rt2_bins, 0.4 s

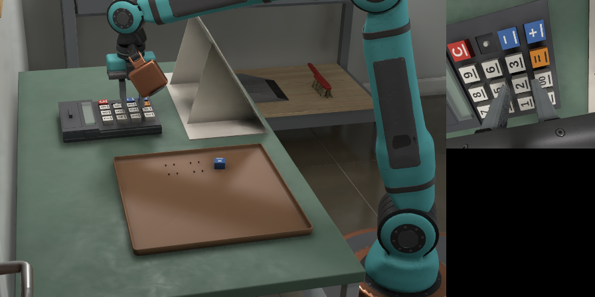R 681 -270 58, 0 0 -100, -100 -3 0, 31. Base. Camera 821 1364 791, -19 -86 -46, -98 21 2

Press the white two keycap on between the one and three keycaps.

0 140 128 123 128 128 128 183 128 128 128
